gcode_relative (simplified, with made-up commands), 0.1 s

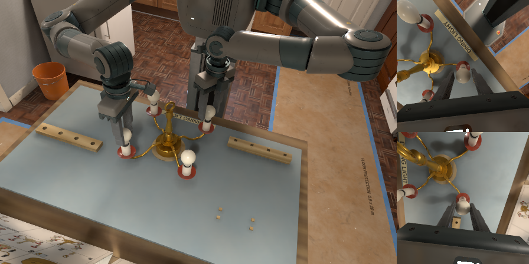R 647 -100 139, 1 0 -100, 100 0 1, 42. L 444 108 139, 0 0 -100, -84 54 0, 54. Base. Camera 1111 212 757, -67 -13 -73, -30 95 10

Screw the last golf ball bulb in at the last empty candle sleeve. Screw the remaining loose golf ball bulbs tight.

T1 G91 G1 X0.1 Y0.1 Z-1.0 A-0.1 B0.5 C2.0 S54.1
T2 G91 G1 X0.0 Y0.0 Z0.0 A0.0 B0.0 C-11.5 S35.1
